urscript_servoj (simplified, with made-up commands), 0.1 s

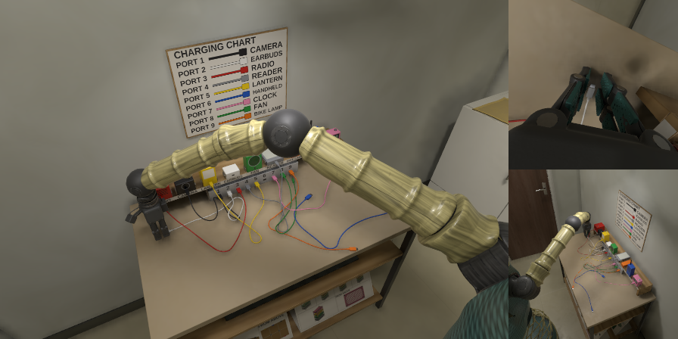R joints 114 20 19 57 -28 -61 -35, 974 -368 26, 0 1 -100, 63 -77 0, 21. Torso joints 477. Base. Camera 477 211 852, 18 -74 -64, -98 -19 -5
servoj([1.9965, 0.3425, 0.3229, 0.9914, -0.4883, -1.0726, -0.6140])
rq_move(207)
set_torso([0.477])
set_base([0.000, 0.000, 0.0000])

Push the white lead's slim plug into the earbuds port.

servoj([1.9875, 0.3424, 0.3220, 0.9904, -0.4881, -1.0621, -0.6149])
set_base([0.000, 0.000, 0.0003])
